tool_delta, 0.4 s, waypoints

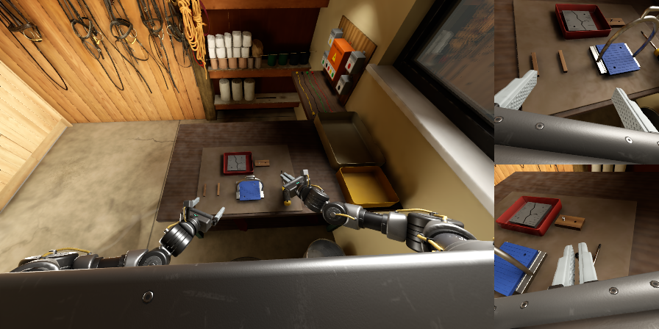R 178 716 424, -41 46 79, 87 -7 49, 8. L -160 699 271, 30 57 77, 93 0 -36, 110. Base. Head -2 55. Camera 818, 0 82 57, 100 0 0

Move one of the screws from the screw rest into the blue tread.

R487429455477498512492 L500500499 B500500500
